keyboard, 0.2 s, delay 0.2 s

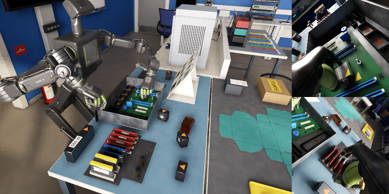R -225 555 741, 1 100 0, 100 -1 -5, 36, tips 15 21 124, 24 72 125, 6 72 125, -10 40 66, -22 39 60. L 6 708 1076, -8 100 1, 29 2 96, 27, tips 15 -17 124, 15 -71 126, 6 -45 62, -10 -43 56, -22 -42 51. Base. Camera 745, 2 56 83, 100 -3 0

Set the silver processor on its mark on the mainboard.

R> x1 L> a1 f1 s1 x15
